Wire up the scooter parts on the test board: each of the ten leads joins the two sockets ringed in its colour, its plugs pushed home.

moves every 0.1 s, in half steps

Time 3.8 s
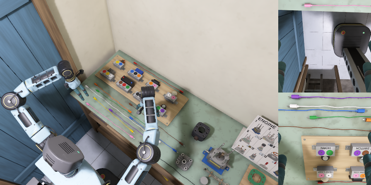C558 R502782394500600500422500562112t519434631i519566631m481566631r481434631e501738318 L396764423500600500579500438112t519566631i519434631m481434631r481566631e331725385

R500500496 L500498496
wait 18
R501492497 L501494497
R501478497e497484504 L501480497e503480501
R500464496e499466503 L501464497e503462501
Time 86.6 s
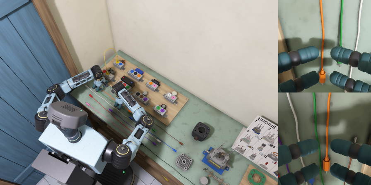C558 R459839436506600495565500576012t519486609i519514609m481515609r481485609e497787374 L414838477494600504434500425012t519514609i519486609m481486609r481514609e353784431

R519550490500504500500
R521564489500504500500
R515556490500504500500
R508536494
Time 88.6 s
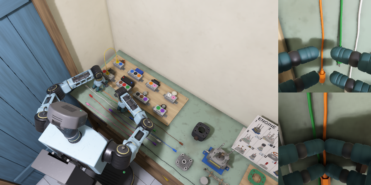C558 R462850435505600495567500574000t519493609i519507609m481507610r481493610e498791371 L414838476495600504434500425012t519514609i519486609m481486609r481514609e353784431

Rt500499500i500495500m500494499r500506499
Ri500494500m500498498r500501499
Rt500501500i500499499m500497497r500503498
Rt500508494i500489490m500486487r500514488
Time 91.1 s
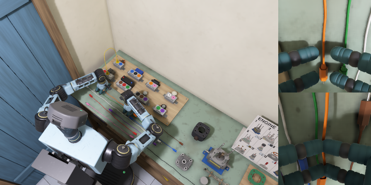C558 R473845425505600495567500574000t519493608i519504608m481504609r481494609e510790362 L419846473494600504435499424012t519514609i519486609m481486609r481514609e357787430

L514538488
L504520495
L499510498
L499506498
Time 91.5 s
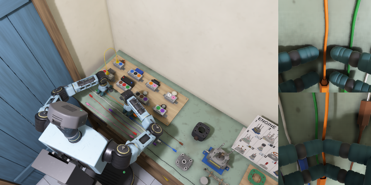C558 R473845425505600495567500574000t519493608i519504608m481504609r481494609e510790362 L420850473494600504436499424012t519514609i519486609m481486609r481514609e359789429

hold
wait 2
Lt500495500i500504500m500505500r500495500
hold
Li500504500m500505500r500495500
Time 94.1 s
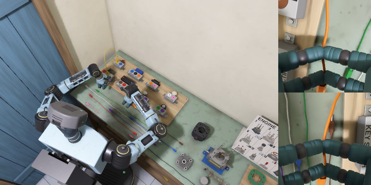C558 R472823436487598518565495576000t519493608i519504608m481504609r481494609e515785361 L426827478524596513464521409000t519504610i519493610m481495610r481505610e349785430

R499442564537498532500 L528434528508454446500
R499448564536502533500 L526440529508454446500
R500452565536506533500 L526442529508454446500
R501456567536510533500 L527446531508454446500
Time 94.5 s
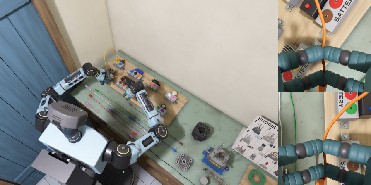C558 R471813448469587537566492575000t519493608i519504608m481504609r481494609e516786359 L432816483547584527498531405000t519504610i519493610m481495610r481505610e343788428

R502458569536514533500 L527450531509456448500
R503462571536518533500 L526452532509456448500
R504466572536522535500 L525456530509454448500
R505468574536526535500 L525460530509454448500
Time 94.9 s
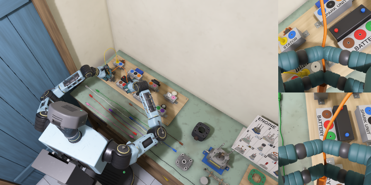C558 R471806461457570557574492566000t519493608i519504608m481504609r481494609e514789359 L436808490561566545533531411000t519504610i519493610m481495610r481505610e341792424

R505470574537530532500 L525462530511454447500
R507474573539532531500 L525466530511454447500
R505476574539534531500 L524468528511454447500
R506480571537532528500 L523474526510456450500
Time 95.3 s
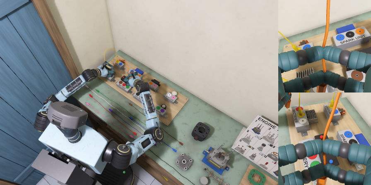C558 R472801475458547577586495551000t519493608i519504608m481504609r481494609e509794359 L441801496563543565564520425000t519504610i519493610m481495610r481504610e345801420

R503484566534530525500 L520480526508460455500
R500488556529522521500e465516519 L517486520507466462500
R499494546524516517500 L515490515507472469500e556534469
R500496534519510510500 L512494510504478478500
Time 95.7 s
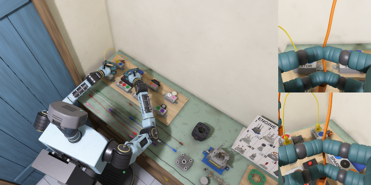C558 R473798486464528589593499538000t519493608i519504608m481504609r481494609e503798362 L444798501556526579581505441000t519504610i519493610m481495610r481504610e355809413

R500498522513506507500 L508498507503486485500
R500498513 L506498503503492492500
R500498504504502503500
R498498501
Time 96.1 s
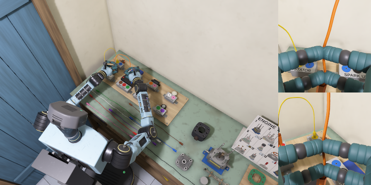C558 R474798490465522591594500535000t519493608i519504608m481504609r481494609e501798364 L445797502553521582584500446000t519504610i519493610m481495610r481504610e359811411

L499498498502498499500
hold
hold
L499500498500500500500
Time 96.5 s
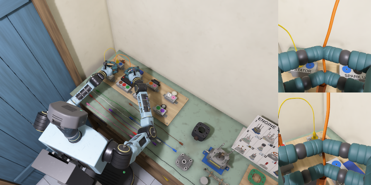C558 R473798490466521592594500535000t519493608i519504608m481504609r481494609e501798364 L445797502552521583585500447000t519504610i519493610m481495610r481504610e360811411

B500500499
B503503490
B508508473
B514512455
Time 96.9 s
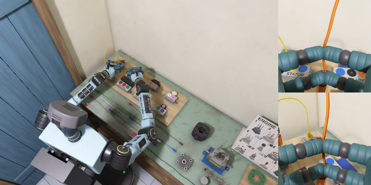C558 R478798489469521593595500531000t519493608i519504608m481504609r481494609e501798362 L450797502555520581583500444000t519504610i519493610m481495610r481504610e362811414

B518515444
B519517440
B518516444
B514512455
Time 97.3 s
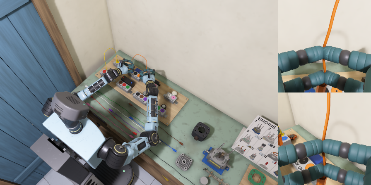C558 R505798485487521597599500513000t519493608i519504608m481504609r481494609e503798356 L480798503569521569571500429000t519504610i519493610m481495610r481504610e375811431

L496494493500500500500 B509507471
hold
L499496494
hold
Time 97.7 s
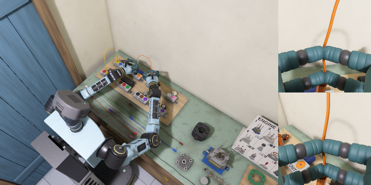C558 R510798482490521597600500510000t519493608i519504608m481504609r481494609e504798353 L485797501571521567568500427000t519504610i519493610m481495610r481504610e379811435

hold
hold
hold
hold
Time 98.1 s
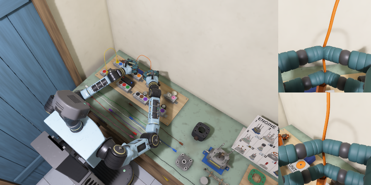C558 R510798483490521597600500510000t519493608i519504608m481504609r481494609e504798354 L485798502571521567568500427000t519504610i519493610m481495610r481504610e380811435

hold
hold
hold
hold
R499510503500498500500 L504512500499508498500
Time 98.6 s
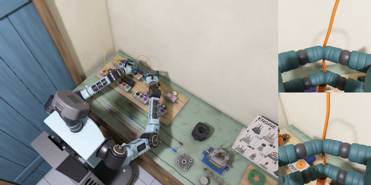C558 R510798482490521597600500510000t519493608i519504608m481504609r481494609e504798353 L485798501571521567568500427000t519504610i519493610m481495610r481504610e380811435

R497524506500496500500 L509524504495518496500
R495538512500492500500 L515538508494530492500
R495546516500490500500 L515544512493532490500
R497548520500496500500 L515548515497514495500
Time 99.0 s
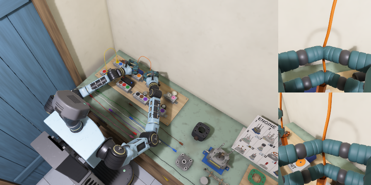C558 R509804484487521597599500514000t519493608i519504608m481504609r481494609e502797356 L488803502580520556558495418000t519504610i519493610m481495610r481504610e376808439

R497546520502504499500 L513548516503490501500
R497540515500508500500 L513542511505476506500
R498534510500508500500 L513534507506472508500
R497526508500506500500 L509526504505480506500
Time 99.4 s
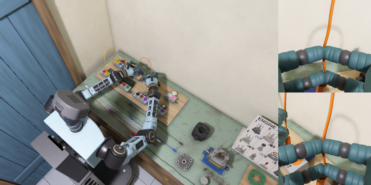C558 R509810488489521597599500512000t519493608i519504608m481504609r481494609e498798359 L490810505577520561563497422000t519504610i519493610m481495610r481504610e383812433

R497520508 L506522503
L502514504501494502500
R498504501
L499500498
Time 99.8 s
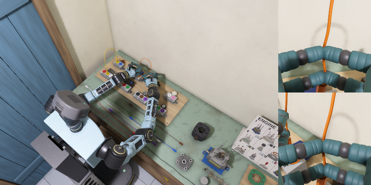C558 R509814489490521597600500510000t519493608i519504608m481504609r481494609e496798361 L491814506572521566568500427000t519504610i519493610m481495610r481504610e387813430

R498498496
hold
hold
R507504496 L503504494
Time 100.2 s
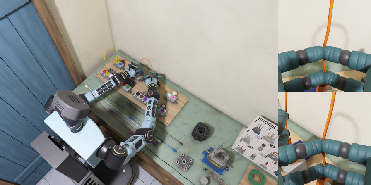C558 R509814489491521597600500510000t519493608i519504608m481504609r481494609e496798361 L491814506572521567568500427000t519504610i519493610m481495610r481504610e387813429

R517512493 L508512489
R523516492 L512518485
R522518491 L512518485
R515514494 L508514489
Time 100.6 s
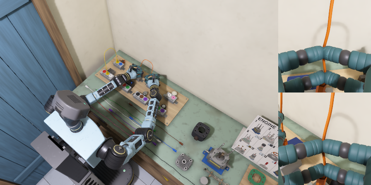C558 R512817489490521597600500510000t519493608i519504608m481504609r481494609e495798362 L493817505572521567568500427000t519504610i519493610m481495610r481504610e388814427

R507512496 L504512495
R499506498
R497504499 L500504500
R497502499 L500502500
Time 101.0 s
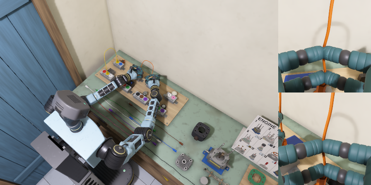C558 R513819489490521597600500510000t519493608i519504608m481504609r481494609e494798363 L493818504572521567568500427000t519504610i519493610m481495610r481504610e389814426

R499502498 L500504500
R499502498 Le499496507
R497502499 L501502497
R497502499 L499502498
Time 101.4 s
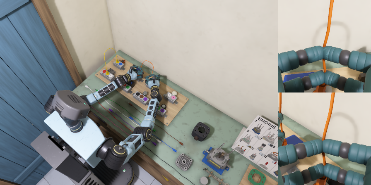C558 R513820489491521597600500510000t519493608i519504608m481504609r481494609e494798363 L494819505572521567568500427000t519504610i519493610m481495610r481504610e389814427

R496502497 L500504500
R498504496 L500504500
R498504496t500516484i500478473m500476470r500524471 L500504500
R495506494 L494504501
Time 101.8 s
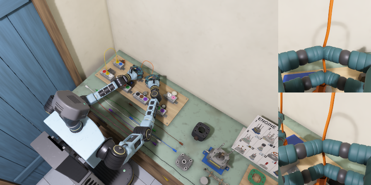C558 R513820489491520597600500510000t519493608i519504608m481504609r481494609e493798364 L494820505572521567568500427000t519504610i519493610m481495610r481504610e390814427

R490506489t500517483i500477471m500476468r500524469 L489506501
R488506486 L484506499
R488506486 L484506499
R492506489 L488506499
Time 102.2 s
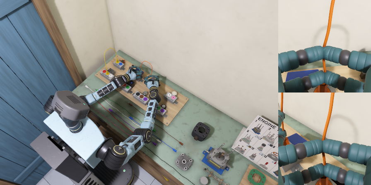C558 R511820488491521597600500510000t519493608i519504608m481504609r481494609e494799362 L492820505572521567568500427000t519504610i519493610m481495610r481504610e388814427

hold
hold
hold
R500510500 L499512503
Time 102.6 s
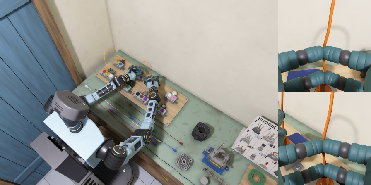C558 R511821487491521597600500510000t519493608i519504608m481504609r481494609e494800361 L491820505572521567568500427000t519504610i519493610m481495610r481504610e387814427

R500518500 L499520503
R497518499 L497522504
R497520495 L496520500
R500522496 L497522499
